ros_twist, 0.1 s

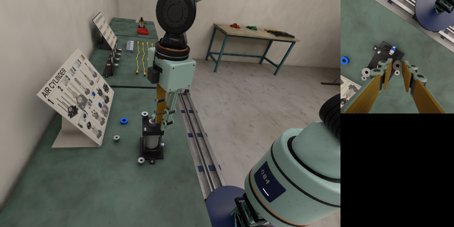R 578 -161 1040, 0 0 -100, -40 92 0, 29. Camera 660 254 1433, -19 -74 -64, -98 14 12

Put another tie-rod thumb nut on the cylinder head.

twist: {linear: {x: 0.000, y: 0.001, z: 0.000}, angular: {x: 0.00, y: 0.00, z: 0.00}}
gripper: {position: 0.039}
